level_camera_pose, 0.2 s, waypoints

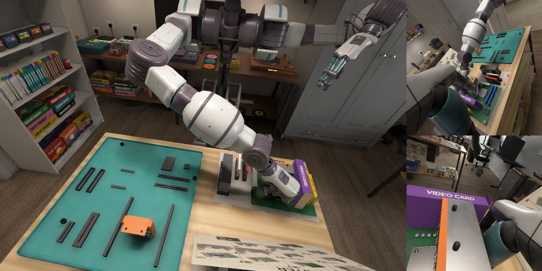R 328 635 385, 13 98 14, 79 -2 -61, 0, tips 22 47 153, 24 78 155, 9 56 79. L 526 309 705, 0 100 0, 75 0 66, 119, tips 21 12 152, 34 -127 155, 9 -129 155. Base. Camera 694, 4 67 74, 100 -7 0
R582659346513598514579498439000t500500500i500500500m500500500 L632577426500600500575500566119t500500500i500500500m500500500 B500500500

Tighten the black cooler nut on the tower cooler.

R582659346513598514579498439002t500498500i500502500 L632577426499600500575501566119t501500500i500498500m500499500
